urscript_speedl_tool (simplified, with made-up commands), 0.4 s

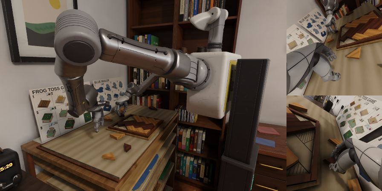R -172 409 1164, -3 100 -2, -83 -3 -56, 20, tips 16 33 134, 26 69 135, 7 68 135, -11 44 67. L -235 344 765, 0 100 4, 7 4 -100, 54, tips 13 -16 134, 25 -86 135, 7 -86 136, -11 -44 71. Base. Camera 449, 0 22 98, 100 -1 0

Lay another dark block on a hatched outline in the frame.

right: speedl(in_tool([0.020, -0.012, -0.086, 0.00, 0.00, -0.09]), a=5)
right: rq_move(244)
right: set_thumb([0.000, 0.000, 0.000])
right: set_index([0.000, 0.000, 0.000])
right: set_middle([0.000, 0.000, 0.000])
right: set_ring([0.000, 0.003, -0.009])
left: speedl(in_tool([0.000, 0.000, 0.000, 0.00, 0.00, 0.00]), a=5)
left: rq_move(121)
left: set_thumb([0.000, 0.000, 0.000])
left: set_index([0.000, 0.000, 0.000])
left: set_middle([0.000, 0.000, 0.000])
left: set_ring([0.000, 0.000, 0.000])
set_base([0.000, 0.000, 0.000])
